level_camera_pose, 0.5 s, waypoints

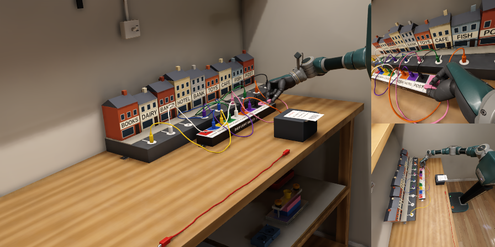R 309 496 1694, -47 60 -65, -81 0 59, 2, tips 16 32 125, 16 55 126, 6 44 64, -10 42 57, -21 41 52. Base. Camera 550, -3 32 95, 100 8 0
R577624674453560435419500559002t500500500i500500500m500500500r500500500l500500500 B500500500

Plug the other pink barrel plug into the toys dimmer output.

R577626674453560435419500559000t501509498i501490496
